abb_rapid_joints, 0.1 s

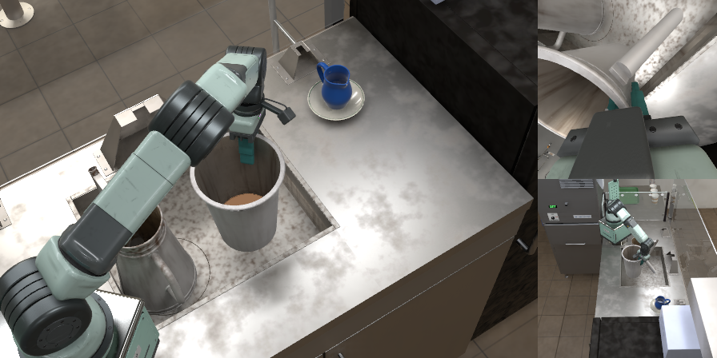R joints 40 56 36 83 -36 66 -83, 484 -210 168, -23 0 -97, 97 -1 -23, 17. Camera -336 -557 1385, 52 20 -83, 25 -97 -8
MoveAbsJ [40.4,56.4,36.2,83.3,-36.0,66.4,-83.2], vmax, fine, tool0;
g_MoveTo 16.6;

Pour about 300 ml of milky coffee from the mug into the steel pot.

MoveAbsJ [42.2,54.2,38.2,83.0,-34.9,70.0,-81.7], vmax, fine, tool0;
g_MoveTo 0.0;
